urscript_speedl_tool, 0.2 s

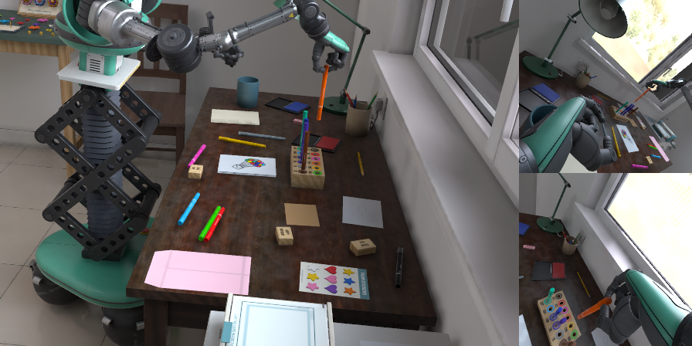R 219 461 1561, 0 100 6, 87 -3 50, 2, tips 18 34 106, 19 57 107, 7 45 63, -10 42 56, -22 42 51. L -71 584 2081, -6 17 -98, -100 0 6, 14, tips 17 -26 107, 18 -67 108, 6 -44 74, -10 -40 66, -22 -39 59. Base. Camera 780, 3 44 90, 100 -8 0

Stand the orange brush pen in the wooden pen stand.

speedl(in_tool([0.009, 0.037, 0.028, -0.10, -0.02, -0.09]), a=5) # right
rq_move(255) # right
set_thumb([0.000, 0.000, 0.000]) # right
set_index([0.000, 0.000, 0.000]) # right
set_middle([0.000, 0.000, 0.000]) # right
set_ring([0.000, 0.000, 0.000]) # right
set_little([0.000, 0.000, 0.000]) # right
speedl(in_tool([0.000, 0.000, 0.000, 0.00, 0.00, 0.00]), a=5) # left
rq_move(218) # left
set_thumb([0.000, 0.000, 0.000]) # left
set_index([0.000, 0.000, 0.000]) # left
set_middle([0.000, 0.000, 0.000]) # left
set_ring([0.000, 0.000, 0.000]) # left
set_little([0.000, 0.000, 0.000]) # left
set_base([0.000, 0.000, 0.00])
